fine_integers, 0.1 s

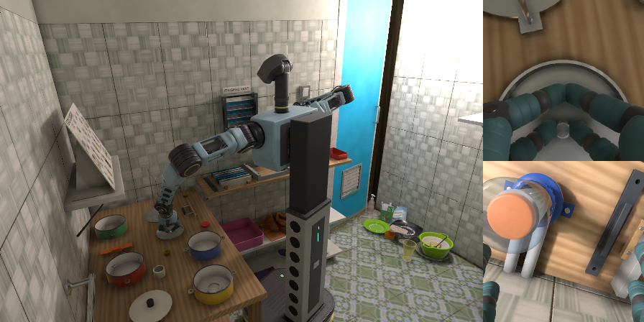R 302 -499 228, 0 0 -100, 0 100 0, 112, tips 19 -66 131, 19 66 131, -19 66 131, -19 -66 131. L 359 463 29, 43 -25 -87, -50 -87 0, 0, tips 19 6 128, 19 -4 127, -19 -12 130, -19 12 130. Base. Camera -751 1024 817, 67 -64 -37, -70 -71 -5
30193,-49884,22790,7,-31392,16,11170,1854,-6621,13102,1857,6573,13120,-1857,6574,13119,-1857,-6574,13120,35932,46299,2876,28098,-7498,7525,0,1857,611,12764,1857,-388,12683,-1857,-1187,13023,-1857,1155,13013,0,0,0

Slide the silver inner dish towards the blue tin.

30198,-49883,22787,1,-31403,14,11170,1858,-6583,13116,1857,6567,13123,-1857,6567,13123,-1857,-6567,13123,35801,46252,2929,28098,-7500,7533,0,1857,609,12658,1857,-83,12483,-1857,116,12420,-1857,-148,12410,11,-5,1
